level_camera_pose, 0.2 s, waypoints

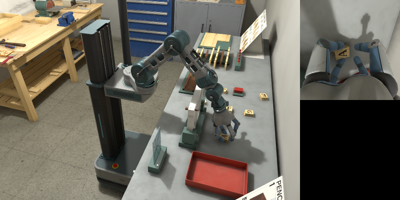R 374 925 923, 35 92 -18, 25 -28 -93, 46, tips 0 -35 156, 30 0 155, 0 30 155, -36 0 157. Base. Camera 1758, -2 60 80, 100 3 0
R593731481535592482525472407046t500500500i500500500m500500500r500500500 B500500500

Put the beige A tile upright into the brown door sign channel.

R593731481535592482525472407026t500507498i494500498m500494498r510500496
